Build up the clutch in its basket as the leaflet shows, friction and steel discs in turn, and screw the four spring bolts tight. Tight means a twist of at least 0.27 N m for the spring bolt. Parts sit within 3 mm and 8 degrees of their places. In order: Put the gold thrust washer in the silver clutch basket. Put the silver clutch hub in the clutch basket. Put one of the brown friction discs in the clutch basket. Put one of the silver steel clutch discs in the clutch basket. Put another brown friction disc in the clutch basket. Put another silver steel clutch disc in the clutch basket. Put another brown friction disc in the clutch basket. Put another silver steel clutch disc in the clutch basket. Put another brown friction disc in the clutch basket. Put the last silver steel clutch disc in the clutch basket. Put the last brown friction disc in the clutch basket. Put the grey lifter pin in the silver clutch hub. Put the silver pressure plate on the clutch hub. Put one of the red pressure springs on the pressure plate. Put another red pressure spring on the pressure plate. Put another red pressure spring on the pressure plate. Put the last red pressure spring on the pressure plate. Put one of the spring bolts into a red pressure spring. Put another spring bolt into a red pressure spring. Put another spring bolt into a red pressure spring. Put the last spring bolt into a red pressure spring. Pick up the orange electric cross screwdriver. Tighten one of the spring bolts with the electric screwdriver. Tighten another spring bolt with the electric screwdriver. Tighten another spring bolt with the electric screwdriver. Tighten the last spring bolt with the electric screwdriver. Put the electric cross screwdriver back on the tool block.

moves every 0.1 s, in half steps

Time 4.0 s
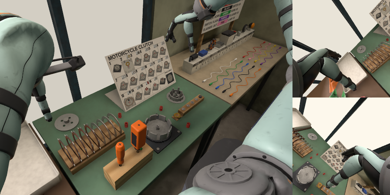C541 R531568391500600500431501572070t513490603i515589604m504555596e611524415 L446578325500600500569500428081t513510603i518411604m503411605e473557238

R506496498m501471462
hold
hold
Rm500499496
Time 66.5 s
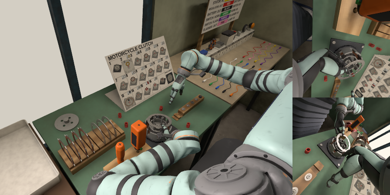C541 R547653424500600500434500425057t513492604i513587605m505536563e627618419 L528657379476511596498401511000t512467604i520458605m505457605e483623298

L499506498494498499500
L500514497492498499500
L500514497494498499500
L500510497
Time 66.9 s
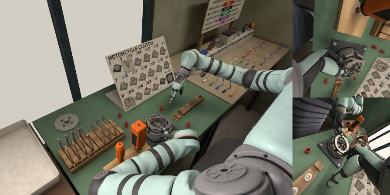C541 R547653424500600500434500425057t513492604i513587605m505536563e627618419 L528660379474515595497401515000t512467604i520458605m505457605e484623299

L500504497
L500500497
hold
hold
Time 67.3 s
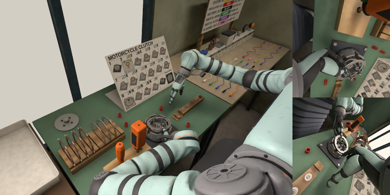C541 R547653424500600500434500425057t513492604i513587605m505536563e627618419 L528661379474515595497401515000t512467604i520458605m505457605e484624298

Lt501488496i499506498m499504498
Lt500496498i500502499m500501499
Lt500501500i500499500m500499500
L500498500t500501500i500496501m500498500
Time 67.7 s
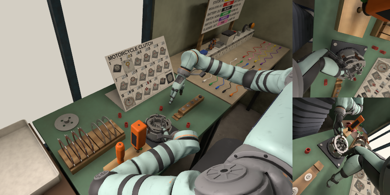C541 R547653424500600500434500425057t513492604i513587605m505536563e627618419 L528661379474515595497401515000t512470605i520459605m505458604e484623298

Lt500500499i501494501m500497500
Lt500501500i501495501m500496501
Lt500504499i501492499m500491501
Lt501508500i500489498m500486502
